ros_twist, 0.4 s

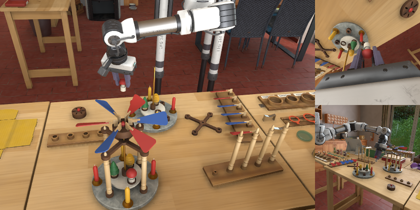R 617 -303 184, -27 7 -96, -25 -97 0, 30. Base. Camera 1451 -190 703, -80 2 -59, -1 100 5

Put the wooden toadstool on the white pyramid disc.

twist: {linear: {x: 0.052, y: 0.184, z: -0.028}, angular: {x: -0.01, y: 0.04, z: 0.79}}
gripper: {position: 0.024}
cmd_vel: {linear: {x: 0.000, y: 0.000}, angular: {z: 0.000}}
